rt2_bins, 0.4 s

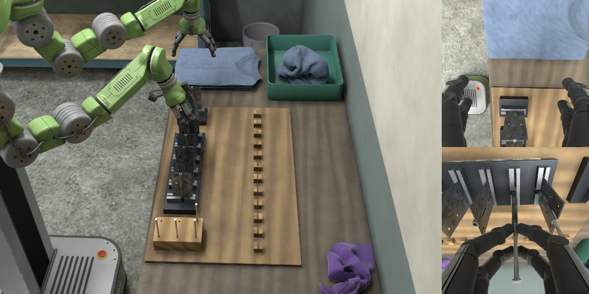R 568 127 186, 42 1 -91, 0 100 1, 2, tips 18 -9 147, 18 9 147, -18 7 146, -18 -6 146. L 549 479 217, 0 7 -100, 100 0 0, 126, tips 19 74 146, 18 -74 147, -18 -74 146, -18 74 147. Base. Camera 751 -1300 1369, -4 73 -68, 100 5 -2

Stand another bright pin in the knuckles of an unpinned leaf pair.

0 128 128 128 128 128 128 228 128 122 128 128 136 128 128 135 128 128 121 128 128 128 128 128 128 128 0 128 128 128 128 128 128 128 128 128 128 128 128 128 128 128
